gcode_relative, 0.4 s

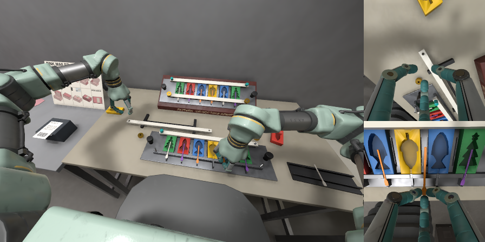R 341 -120 77, 0 0 -100, -51 -86 0, 7, tips 0 -14 146, 11 6 146, -7 4 144. L 530 378 116, 0 0 -100, 100 1 0, 34, tips 0 25 147, 22 -12 147, -22 -12 147. Base. Camera 105 14 541, 68 11 -73, 16 -99 0

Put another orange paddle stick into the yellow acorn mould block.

T1 G91 G1 X0.5 Y16.3 Z-8.3 A0.0 B0.0 C0.0 S0.0
T2 G91 G1 X-0.1 Y0.0 Z0.1 A0.0 B0.0 C0.0 S34.1
